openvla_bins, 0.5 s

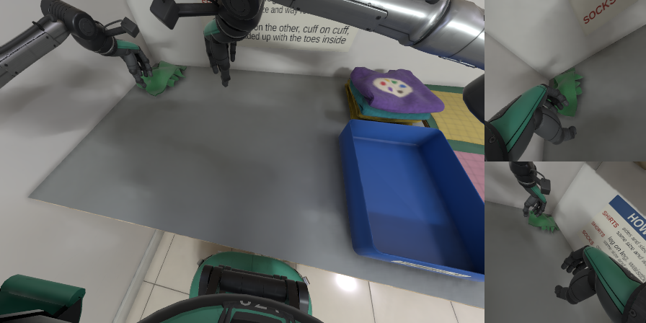R -52 -214 396, -2 42 91, -40 -83 37, 36, tips 15 21 125, 21 72 126, 4 72 125, -13 73 121, -28 75 109. L -328 -284 548, 4 49 87, 3 87 -49, 45, tips 15 -17 124, 21 -76 126, 3 -77 126, -13 -76 122, -28 -79 110. Base. Head 9 43. Camera 392, -4 -54 -84

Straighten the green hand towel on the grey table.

128 128 128 128 128 128 94 128 128 128 128 128 128 128 128 128 128 128 128 128 128 128 123 124 140 128 124 122 103 128 126 129 128 131 128 128 130 128 128 130 128 128 129 128 128 128 128 128 128
